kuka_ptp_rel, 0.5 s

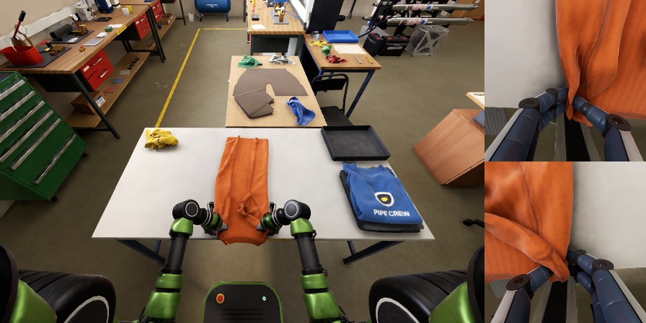R joints -5 -13 109 43 -91 98, 378 -112 16, 0 6 -100, -1 -100 -6, 0, tips 0 -10 144, 12 3 146, -12 1 146. L joints -4 -13 109 43 -92 97, 379 118 16, 0 -6 -100, 0 -100 6, 1, tips 0 16 144, 12 -1 146, -12 -1 146. Torso joints 667. Base. Head 0 52. Camera 106 0 867, 62 0 -78, 0 -100 0

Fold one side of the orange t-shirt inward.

R: PTP_REL {A1 -0.97, A2 -2.98, A3 8.75, A4 -1.58, A5 -1.33, A6 2.18}
R: GRIP(0.6)
L: PTP_REL {A1 -1.04, A2 -2.75, A3 8.56, A4 -1.52, A5 -1.56, A6 2.51}
L: GRIP(0.0)
